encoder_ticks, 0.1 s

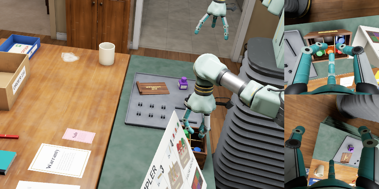R joints 99 43 -82 127 -117 120 134, 379 -173 1021, 0 0 -100, 0 100 0, 142, tips 0 -82 147, 71 41 147, -71 41 147. L joints 65 80 -66 115 -140 123 115, 355 472 911, -9 12 -99, -55 82 15, 26, tips 0 21 146, 18 -10 146, -18 -10 146. Torso joints 344. Base. Camera 394 1377 1635, 15 -81 -56, -96 -25 10
3177,2541,1110,3491,717,3409,3576,142,0,-82,147,71,41,147,-71,41,147,2789,2962,1297,3359,456,3451,3356,26,0,21,146,18,-10,146,-18,-10,146,344,0,0,2048

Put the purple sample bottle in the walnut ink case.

3177,2541,1110,3491,717,3409,3576,142,0,-82,147,71,41,147,-71,41,147,2843,2866,1258,3428,406,3522,3230,26,0,20,146,18,-11,146,-18,-11,146,344,0,0,2048
